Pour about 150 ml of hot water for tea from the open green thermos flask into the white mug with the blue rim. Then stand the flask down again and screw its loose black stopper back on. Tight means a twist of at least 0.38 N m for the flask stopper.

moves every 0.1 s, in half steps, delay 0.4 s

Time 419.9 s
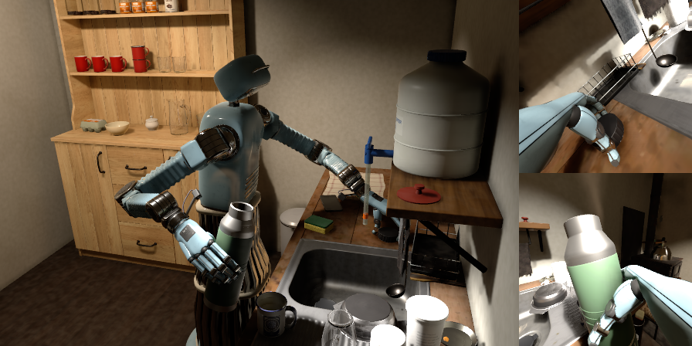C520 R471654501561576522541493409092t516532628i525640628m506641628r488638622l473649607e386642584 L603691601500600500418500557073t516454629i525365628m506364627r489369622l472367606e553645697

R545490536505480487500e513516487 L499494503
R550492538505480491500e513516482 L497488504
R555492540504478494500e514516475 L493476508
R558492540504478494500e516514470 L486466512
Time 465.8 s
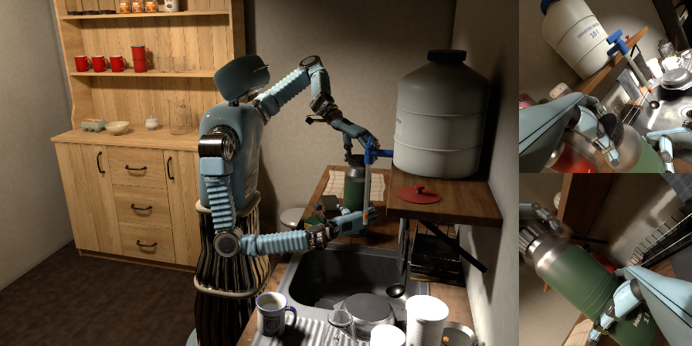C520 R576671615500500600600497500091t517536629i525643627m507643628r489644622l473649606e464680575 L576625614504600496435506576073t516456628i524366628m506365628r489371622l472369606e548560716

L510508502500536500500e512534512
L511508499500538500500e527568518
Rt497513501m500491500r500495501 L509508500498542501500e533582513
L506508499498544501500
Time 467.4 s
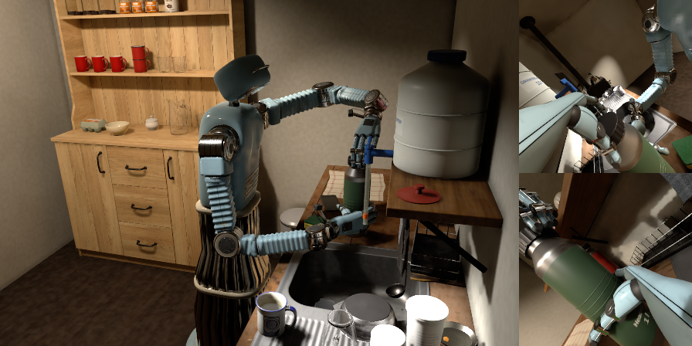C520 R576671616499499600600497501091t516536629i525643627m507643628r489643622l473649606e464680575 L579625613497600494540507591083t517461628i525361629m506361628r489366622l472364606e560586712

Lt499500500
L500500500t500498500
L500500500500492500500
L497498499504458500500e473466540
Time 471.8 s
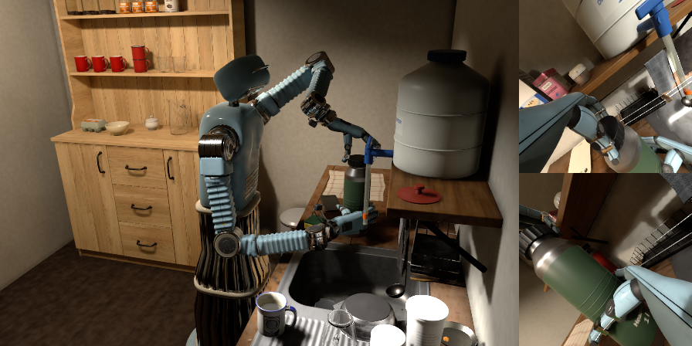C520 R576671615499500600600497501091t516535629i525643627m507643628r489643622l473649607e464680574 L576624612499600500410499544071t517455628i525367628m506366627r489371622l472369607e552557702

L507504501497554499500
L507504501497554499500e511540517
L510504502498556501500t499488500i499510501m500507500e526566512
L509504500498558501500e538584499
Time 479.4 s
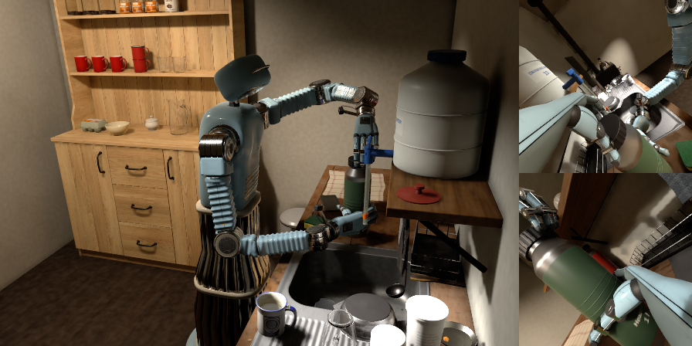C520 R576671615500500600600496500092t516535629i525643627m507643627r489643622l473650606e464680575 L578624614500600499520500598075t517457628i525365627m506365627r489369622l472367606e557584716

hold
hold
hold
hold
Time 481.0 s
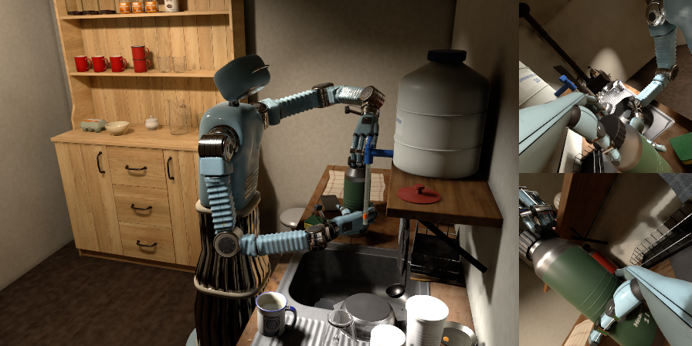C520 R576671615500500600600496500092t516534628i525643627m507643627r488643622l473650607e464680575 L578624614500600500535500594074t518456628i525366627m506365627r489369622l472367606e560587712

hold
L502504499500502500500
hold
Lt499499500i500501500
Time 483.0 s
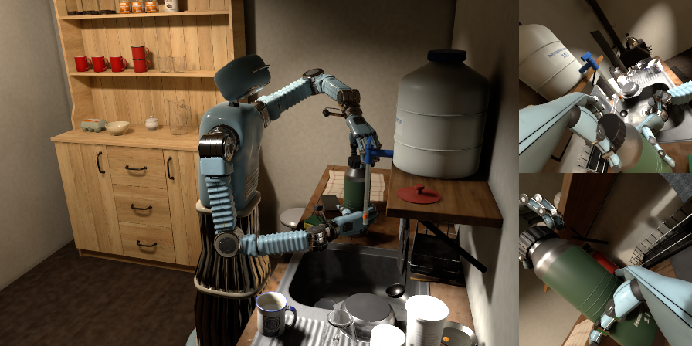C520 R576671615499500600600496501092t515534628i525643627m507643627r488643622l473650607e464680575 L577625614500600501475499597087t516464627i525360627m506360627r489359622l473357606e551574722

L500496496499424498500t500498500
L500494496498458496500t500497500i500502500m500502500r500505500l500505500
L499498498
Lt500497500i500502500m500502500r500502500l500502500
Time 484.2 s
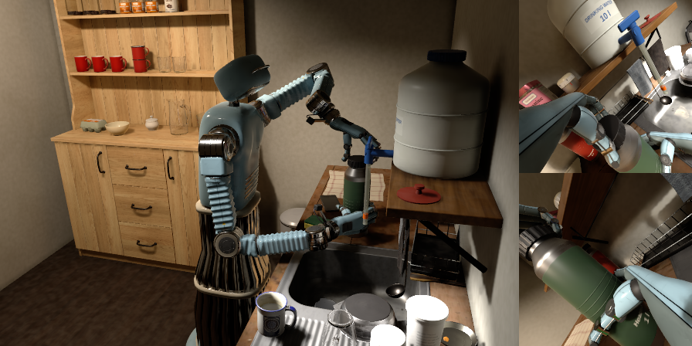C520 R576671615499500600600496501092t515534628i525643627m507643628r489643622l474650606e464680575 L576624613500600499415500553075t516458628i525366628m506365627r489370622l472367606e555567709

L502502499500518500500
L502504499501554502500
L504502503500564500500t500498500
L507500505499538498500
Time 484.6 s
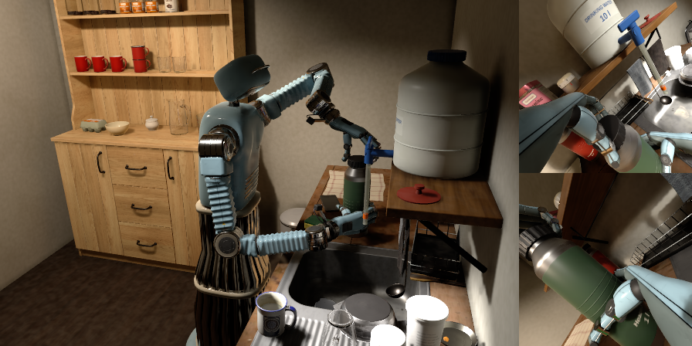C520 R576671615499500600600496501091t516535629i525643627m507643628r489643622l473650606e464680575 L576624613500600500415500553075t516458628i525366628m506366627r489370622l472368606e555567709

hold
hold
hold
L504504503498526501500e488498517
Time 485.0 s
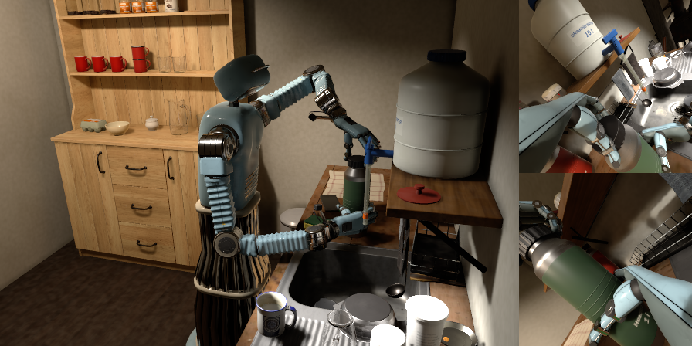C520 R576671615500500600600496500091t516535629i525643627m507642628r489643622l473650607e464680575 L576624613500600500437499578075t517458628i525367628m506365627r489370622l472368606e552570717

L504504503500552500500
L506502504500556500500
L505502502497536499500
L503502501t499498500i500503500m500501500r500501500
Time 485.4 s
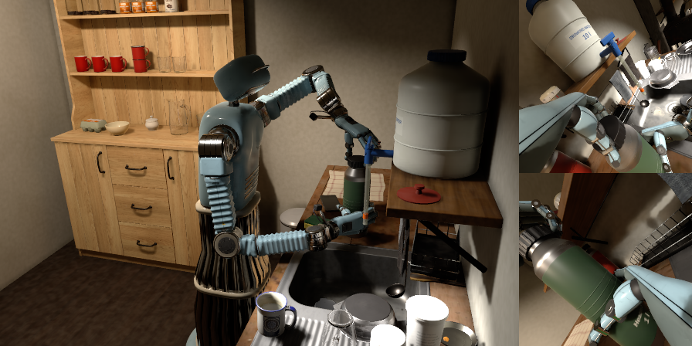C520 R575671615500500600600496500091t516535629i525643627m507642628r489643622l473650607e464680575 L576624613500600501441499581074t517457628i525367628m506366627r489370622l472368606e551570719

R500504500
hold
L503504501501506502500
L505504502501528502500t498498500e514532497
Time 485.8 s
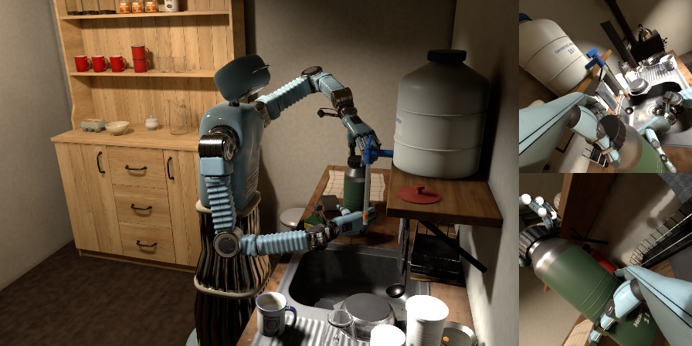C520 R576671615500500600600496500091t516535629i525642627m507642628r489643622l473650607e464680575 L577624613500600500469500595074t517457628i525366627m506366627r489370622l472368606e550572723

L505504502500552500500e528564493
L503504501498558501500m500501500
L498504501498536501500
R499504503
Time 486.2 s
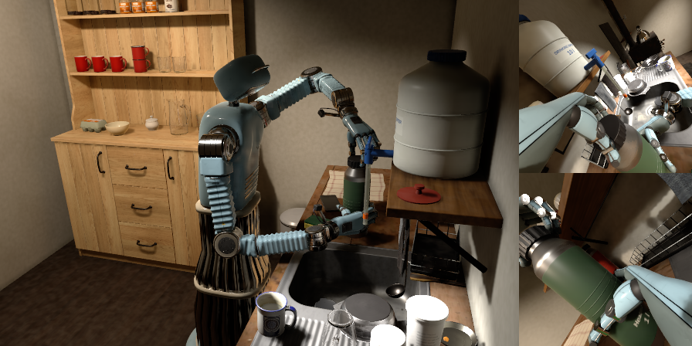C520 R575671615500500600600496500091t516535629i525642627m507642628r489643622l473650607e464680575 L577624613500600501477499597074t516457628i525366627m506366627r489371622l472368606e551574722

L499502503500504500500
hold
hold
L503504501500538500500
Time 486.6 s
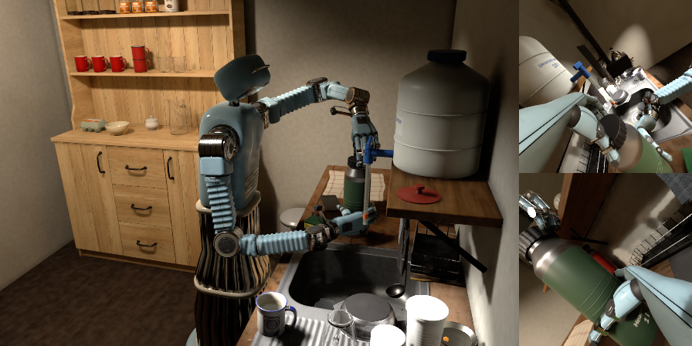C520 R576671615500500600600496500091t516535629i525642627m507642628r489643622l473650607e464680575 L578624613500600500503500600074t516456628i525366627m506366627r489371622l472368606e555583720

L503504501500572500500
L502504499499556503500
L498502501499522503500
hold
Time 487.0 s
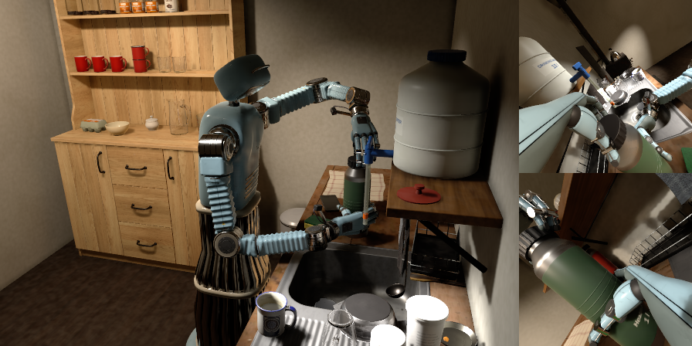C520 R576671615500500600600496500091t516535629i525642627m507642628r489643622l473650607e464680575 L578624614501600500514499599073t515456628i525366627m506366627r489371622l472368606e557585718

L501502502
L503502501500502500500
hold
hold
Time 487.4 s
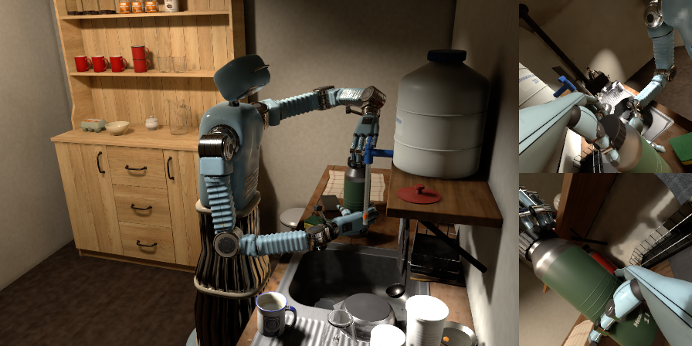C520 R576671615500500600600496500091t516535629i525642627m507642628r489643622l473650607e464680575 L578624613500600500537500593074t516456628i525366627m506366627r489371622l472368606e561589711

hold
L501504502500502500500
R499504503 L503504501500510500500
L503504501500520500500
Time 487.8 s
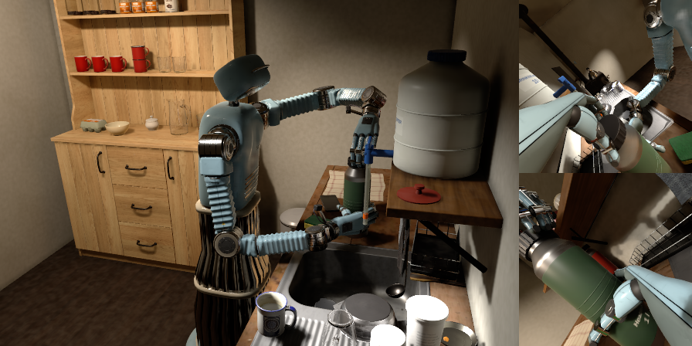C520 R576671615500500600600496500091t516535629i525642627m507642628r489643622l473650607e464680575 L578624613500600500538500593074t516456628i525366627m506366627r489371622l472368606e561589711

L503504501500524500500
L501504502500522500500
L501504502500516500500
hold
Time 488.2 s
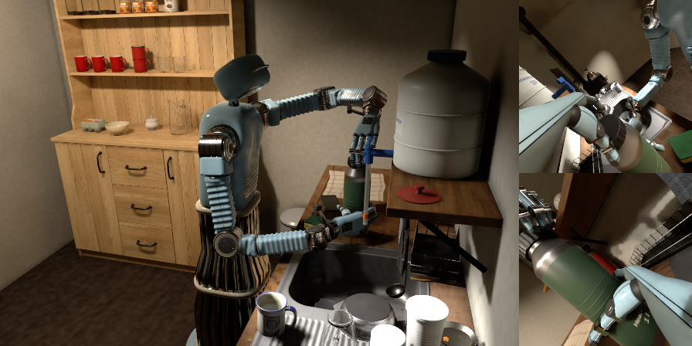C520 R576671615500500600600496500091t516535629i525642627m507642628r489643622l473650607e464680575 L578624613500600500542500591074t516456628i525366627m506366627r489371622l472368606e561590710

L501502502501502502500i500505501m500502500r500501500l500501500
L501502502
hold
Li500504501
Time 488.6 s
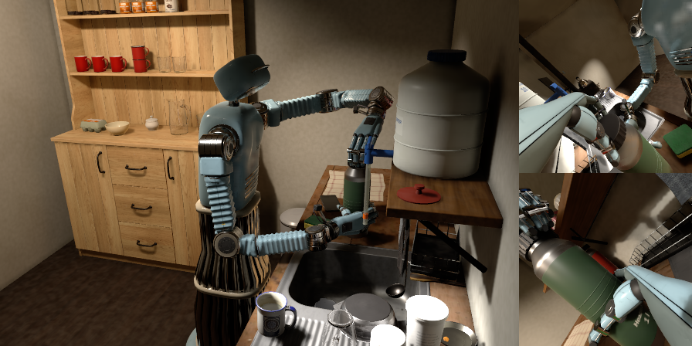C520 R576671615500500600600496500091t516535629i525642627m507642628r489643622l473650607e464680575 L578624613501600500553500585074t516456628i525366627m506366627r489371622l472368606e563591705

Lt500499500i500501500m500501500
Lt500501500i500499500m500499500r500499500l500499500
Lt500504500i500497500m500496500r500496500l500496500
Lt500506499i500495500m500494500r500494500l500494500
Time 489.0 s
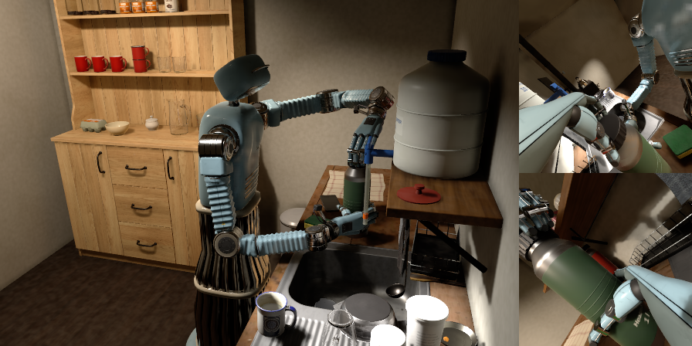C520 R576671615500500600600496500091t516535629i525642627m507642628r489643622l473650607e464680575 L578624613500600500553500585073t516456628i525366627m506366627r489372622l472369606e564591705

Lt500507499i500494500m500493500r500488500l501491501
Lt500504499i500496500m500496500r500490500
Ll500497500
Ll499497499
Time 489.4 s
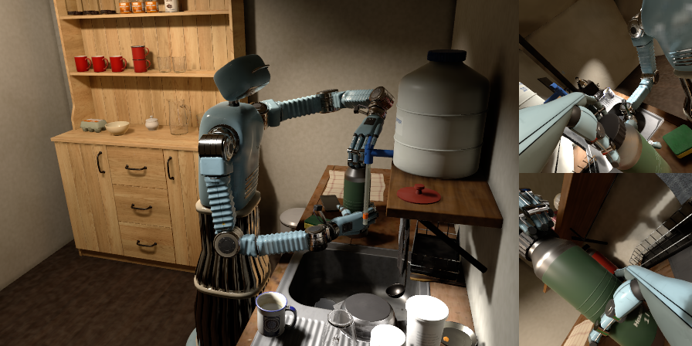C520 R576671615500500600600496500091t516535629i525642627m507642628r489643622l473650607e464680575 L578625613500600500553500585080t516459628i525362627m506362627r489368622l472365606e564591705

hold
hold
R498504501 Ll500499500
L500500500500494500500
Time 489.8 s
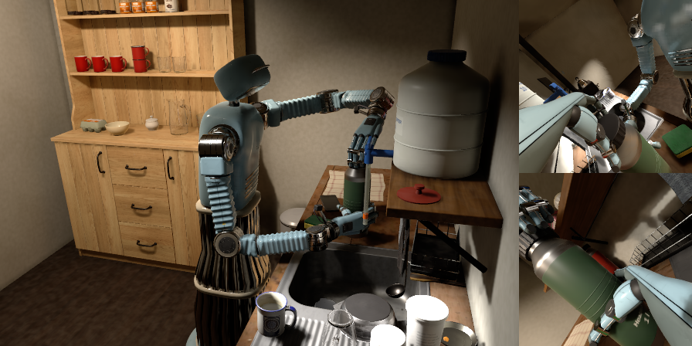C520 R576671615499500600600496501091t516535629i525642627m507642628r489643622l473650607e464680575 L578625614500600500553500585088t516463627i525358627m506358627r489358622l473358607e564592705

L498502501498460501500t501500500e478490555
L497506504496428500500
Rt498513501i499484502l501499500 L496506504494418501500e448460593
L496504502494422501500e449440568
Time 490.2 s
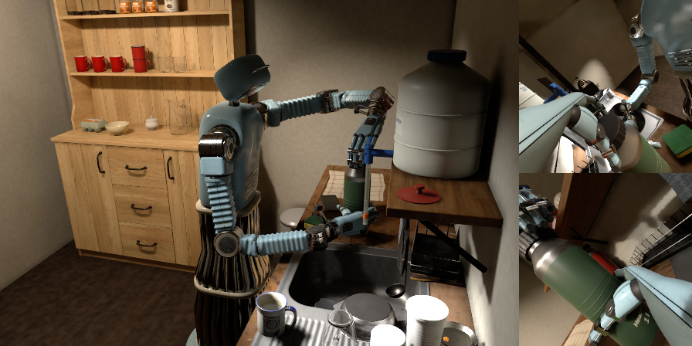C520 R576671615499500600600496501091t516535629i525642627m507642628r489643622l473650607e464680575 L578625613500600500552500586088t516463627i525358627m506358627r489358622l472355606e563591705

L496502500494430501500t500499500i500501500r500502500l500502500e454430543
L493500499496440500500t500496501i500503501m501501500r500505500l500506500
L491500500497446499500t500493501i500505501m500502500l500505500
L492500497497452499500t500491501i500506501m500503500
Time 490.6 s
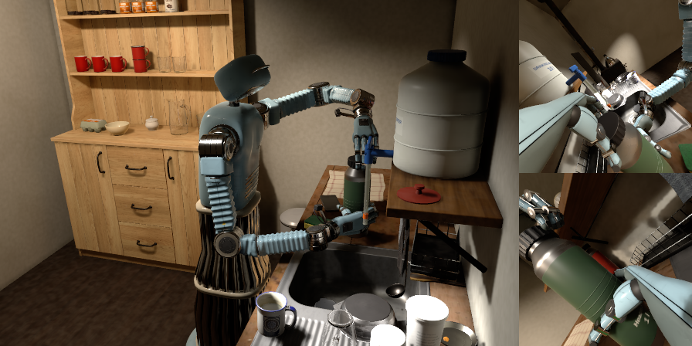C520 R576671615499500600600496501091t516535629i525642627m507642628r489643622l473650607e464680575 L578626614500600498505502600088t516463627i525358627m506358627r489358622l472355606e557587719

L496498496496470497500t500489501i500507501m500505500
L500498496t501489501i499508501
L501498497500498500500m500503500
Lt502487501i499513500m500507500r500506500l500505500
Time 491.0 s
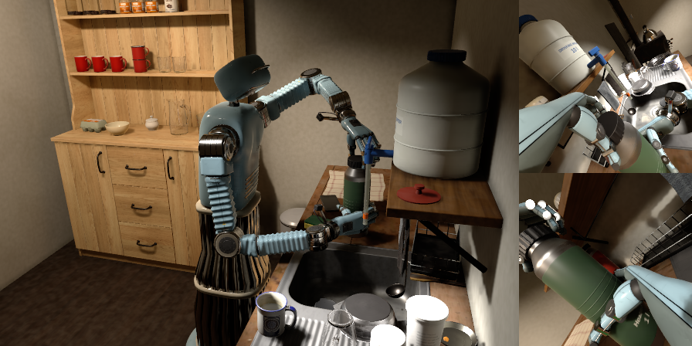C520 R576671615499500600600496501091t515535629i525642627m507642628r489643622l474649606e464680575 L577626614502600496462505592082t516459628i525362628m506360627r489363622l472361607e549574725

Li499514500
hold
hold
hold
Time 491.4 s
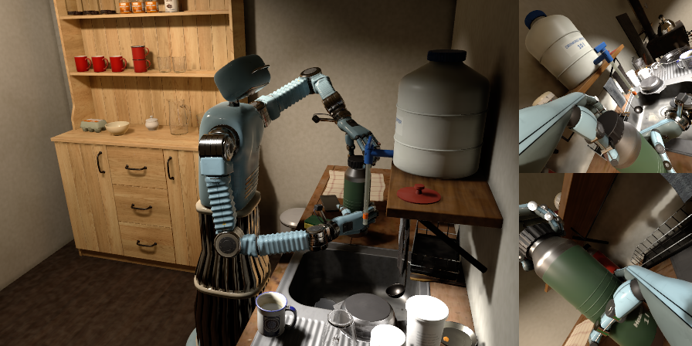C520 R576670615499499600600496501091t515535629i525642627m507642628r489643622l474649607e464680575 L577626614502600494454506588074t515454628i525363628m506364627r489364622l472362607e549573724

Li498514500
L499500498500502500500
L500500500500518500500
L503500501502536499500
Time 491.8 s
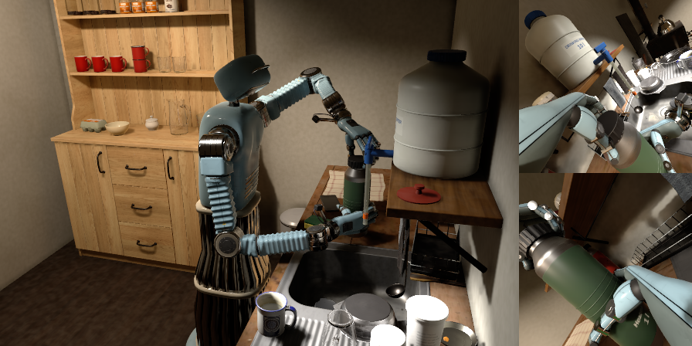C520 R576670615499499600600496501091t515535629i525642627m507642628r489643622l474649607e464680575 L577626614503600494454506589072t515453629i526363628m506364627r489369622l472366607e549573724

L504500500500544500500
L503500496500544500500
L500498496500528500500
L498498496500512500500t497489499
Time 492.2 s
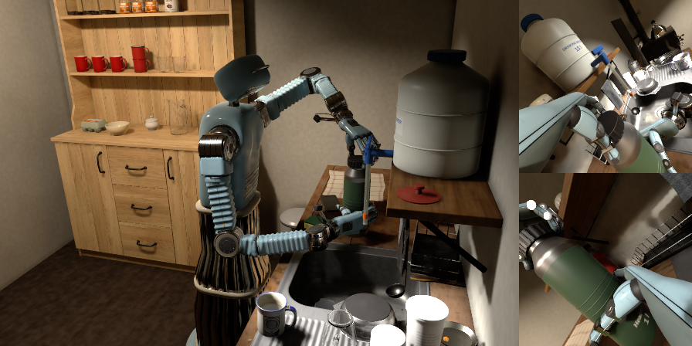C520 R576670615500499600600496500091t515535629i525643627m507642628r489643622l474649607e464680575 L577626614502600495466506594072t518453629i524363628m506365627r489369622l472366607e549573725

hold
Rt500513501l499500500
L499498498501506502500
L499498498501514502500
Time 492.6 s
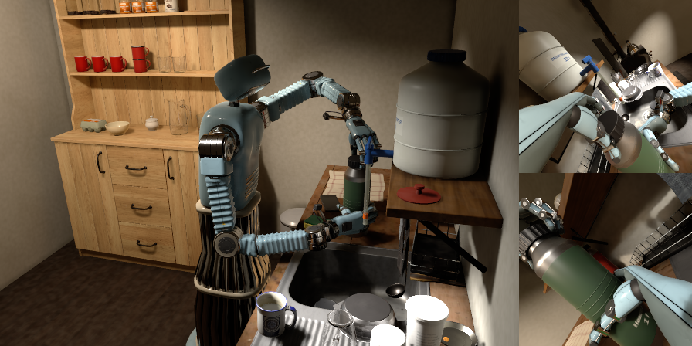C520 R576670615501499600600496499091t515535629i525643627m507642628r489643622l474649607e464680575 L578626614501600494485506599072t519453629i523363628m506365627r489369622l472366607e551577724

L499498498498522501500
L499498498498526501500t496488500
L496498497501526502500
L496498497501518502500
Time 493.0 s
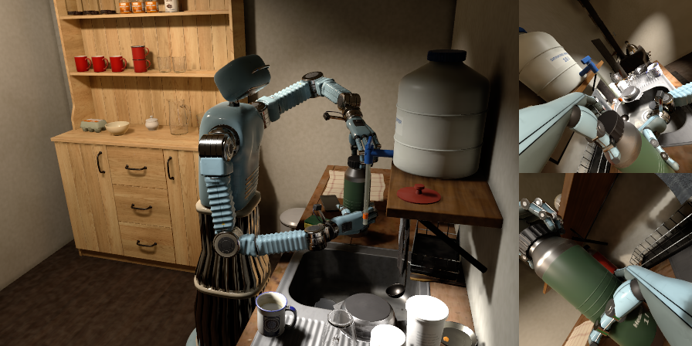C520 R576671615501499600600496499093t516533628i525643627m507642628r489643622l473649607e463680575 L578626614501600494488506599073t518454628i523363628m505365627r489369622l472366607e551578724

hold
hold
Lt495489500i501515501m502505500
L496498497501506502500
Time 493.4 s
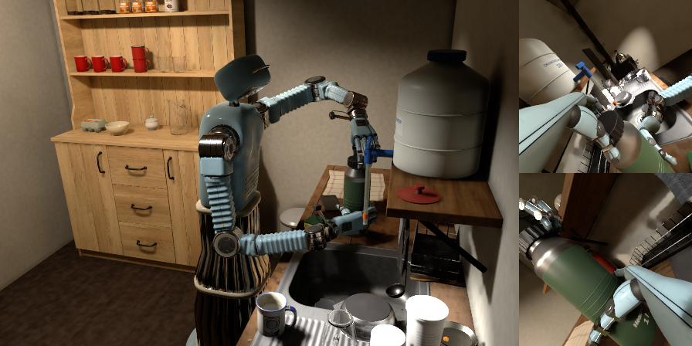C520 R576671615502499600600496498093t516533628i525643627m507642628r489643622l473649606e463680576 L578626614500600493502507600073t518453628i523363628m505365627r489369622l472366607e553582723

L499498498500516500500
L499498498500524500500
L499498498501528502500
L499498498501528502500
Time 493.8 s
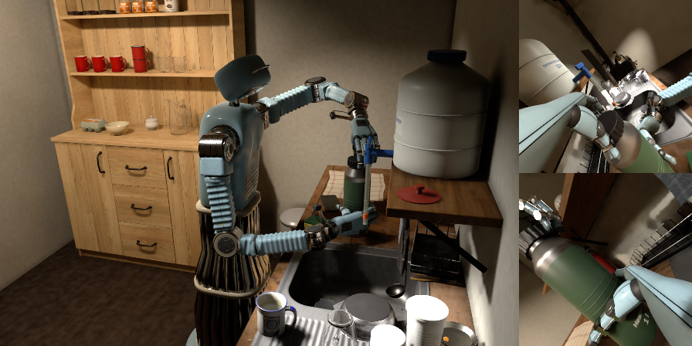C520 R576671615502499600600496498093t516533628i525643627m507643628r489643622l473649606e463680576 L578626614500600493502507600072t517453628i523363628m505365627r489369622l472366607e553582723

hold
L497498499503510501500
hold
hold
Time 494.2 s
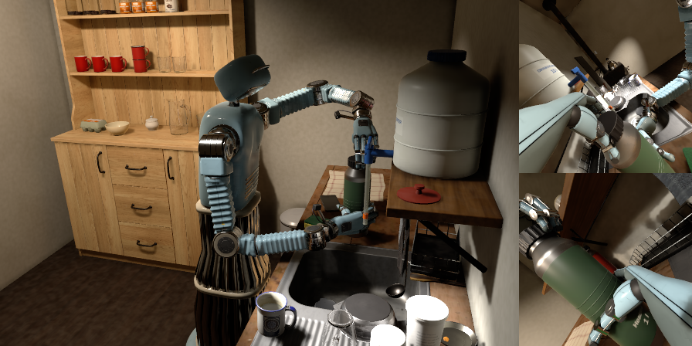C520 R576671615502500600600496498093t516533628i525643627m507643628r489643622l473649606e463680576 L578626614500600493517507598072t516453628i523363628m506365628r489369622l472366607e556586720

R499510498t500511502i499488502m500494500r500497500 Lt498492500i501511501m501504500
Rt500504501i500496501m500498500r500499500 Lt499497500i500504500m500501500
R499508498t500499501i500501500m500501500r500501500l500501500 Lt500501500i500499500m500499500r500499500l500499500
Rt499497499i500503500m500503500r500503500l500504499 Lt500503500i500497500m500497500r500496500l500496500
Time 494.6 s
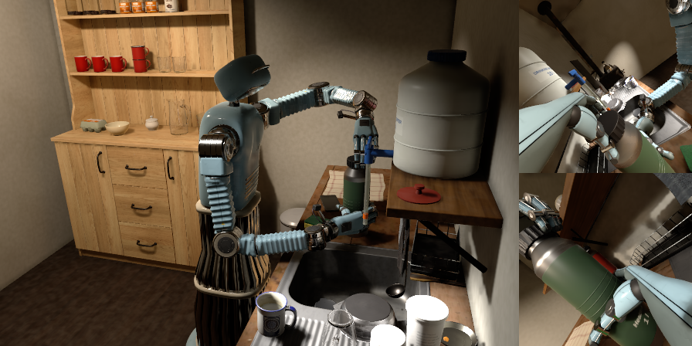C520 R576671615502499600600495498093t516533628i525643627m507643628r489643622l473649606e463680576 L578626614499600493519507598071t515452628i523363628m506365628r489369622l472366607e556587719

Ri499505500m500505500r500504500l501501501 Lt500505500i500495500m500495500r500494500
Rt500490497i499509500m499509500r500508500l501500500 Lt500514500i501490500m500489500r500488500l500488500
Rt500491497m499507500r499507500l500501499 Lt501515500i501492500r500489500
Rt500492498i500503500l499503497 Lt501515499i501498500m501495500r500491500l501494501
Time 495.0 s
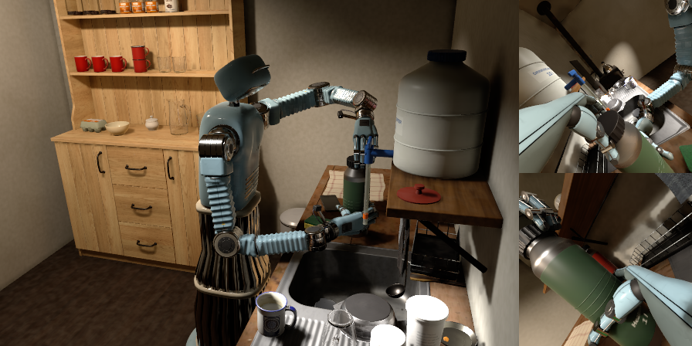C520 R576671615501500600600496499094t516533629i526644627m508644628r489645622l473650606e463680576 L578626614499600493520507598075t515454628i523361628m506364628r489368622l472365607e557587719

Rt500498500l499502499 Lt500510498r500496500l501499501
Lt500501500l500498500
Rt500501500 Lt500497501l500498499
hold
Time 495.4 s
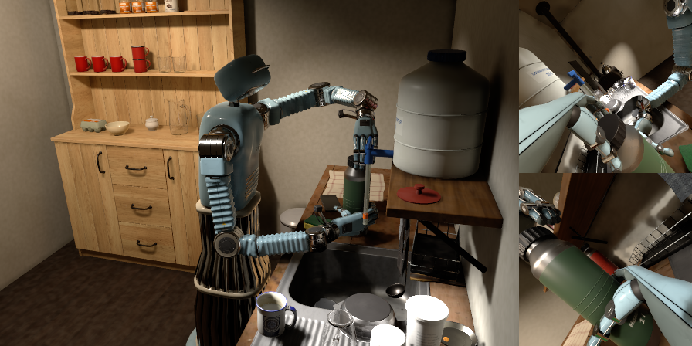C520 R576672615500500600600496500108t516523626i525653627m507653628r489653622l473654604e464680575 L578626614499600494521506598101t516470628i524352628m506353628r489354623l472352607e557587719

Rt500502500 Lt500497501
Lt500498500
R500500500
L500500500
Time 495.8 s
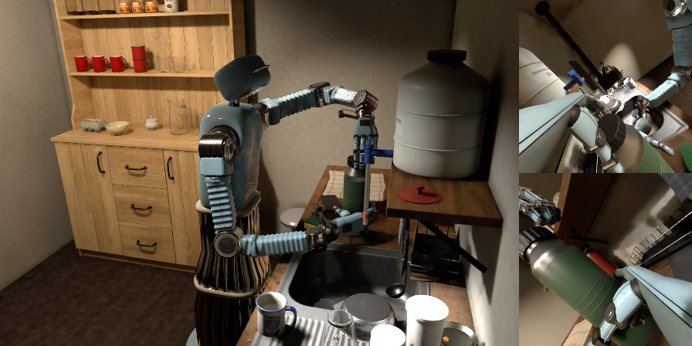C520 R576672615499500600600496501108t516524626i525653627m507653628r489653622l473654604e464680575 L578626614499600494521506598101t516471628i524354628m507353628r489353623l472351607e557587719

hold
hold
Rt500497500i500502500m500502500r500503500l499502498
R501498497 L498492501
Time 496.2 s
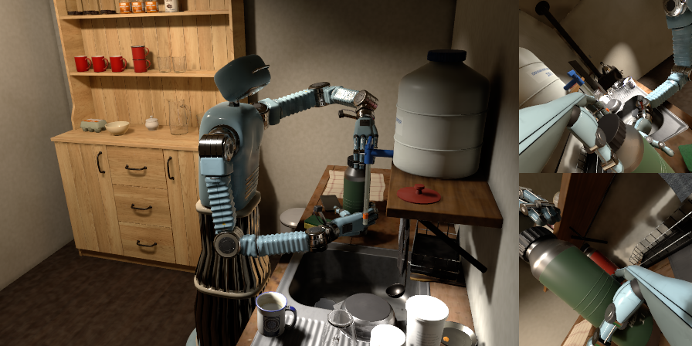C520 R576672615499500600600496501108t516525626i525653627m507653628r489653622l473654605e464680575 L578626614499600494521506598099t516469629i524354628m507353628r489353623l472350606e557587719

R503498492i500502500 L498480501
R504498485 L498464501e496480500
R504498476 L496454504498498501500t500503499i500493500m500494500r500494500l500495498e490474507
R504498462 L486452521492494502500t500508498i500491500m500491500r500492500l500494497
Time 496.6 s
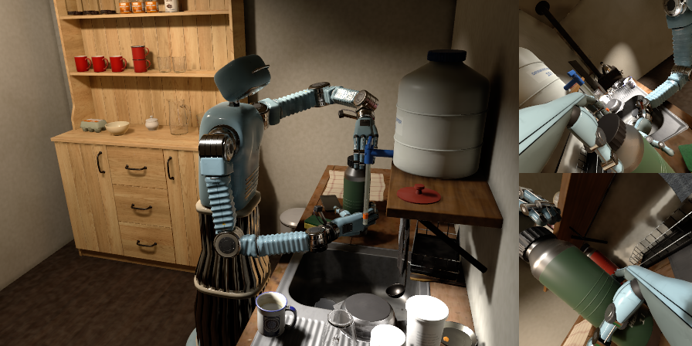C520 R576672615499500600600496501108t516523627i525655627m507655628r489656622l472654605e464680575 L578626614499600494521506598099t516469628i524354628m507354628r489353623l472350606e557587719

R502498450 L474456537485488501500t500508498r500493500
R496498442500502500500 L464464554480482501500l500499499
R489498436500504500500 L457470562477478503500
R479500435500508500500 L454472565475478503500
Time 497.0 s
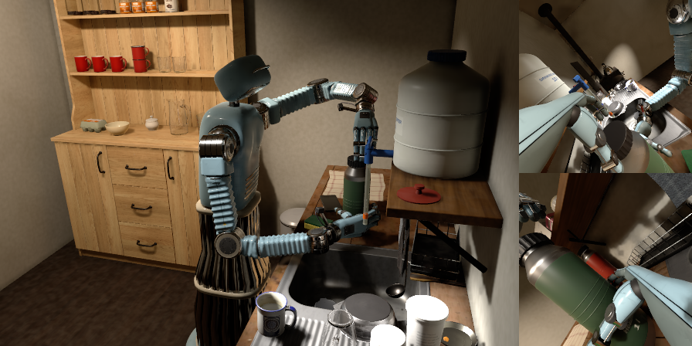C520 R577671609499500600600496501108t516522626i525655627m507655628r489656622l473653605e465679572 L577617615499600491519509598107t516472628i525347628m507348628r489348623l472345604e554582721

R472500438500510500500 L457474562477480503500
R473500451500510500500 L467482546484486504500
R481500467500508500500 L480490528490492503500
R492502484 L493496512495496503500
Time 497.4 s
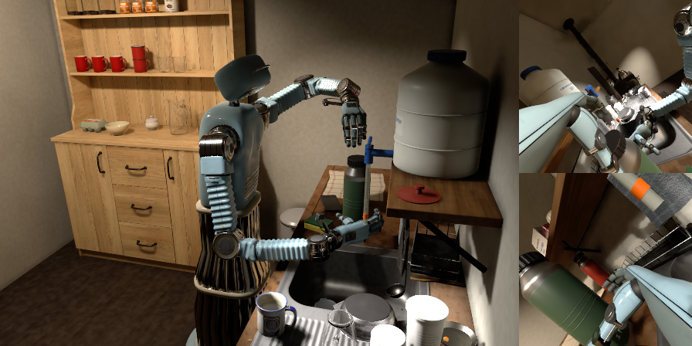C520 R575671596503500600600496497108t516522626i525655627m507655628r489656622l473653605e463678567 L568609627501597474503526597108t516477626i525345628m507345628r489345623l473346604e537581740

hold
L500498500500500500500
hold
R500498500
